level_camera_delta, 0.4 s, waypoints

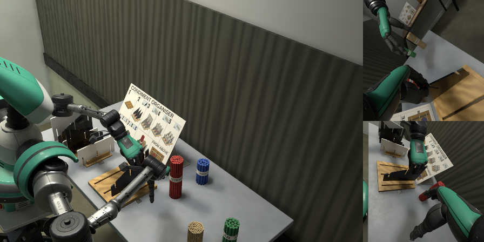R -62 988 1009, 0 100 1, 7 -1 100, 96, tips 15 -12 123, 21 106 124, 4 106 125, -13 107 122, -28 104 102. L -155 1042 1183, 18 97 15, -65 0 76, 0, tips 15 -38 124, 24 -53 126, 6 -53 125, -10 -40 59, -20 -38 54. Base. Camera 1194, 2 56 82, 100 -4 0

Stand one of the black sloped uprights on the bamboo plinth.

R499500500t500500500r500500500 L504516496499500498500t503479491i497512495m499509495r500500500l501500500 B500500500
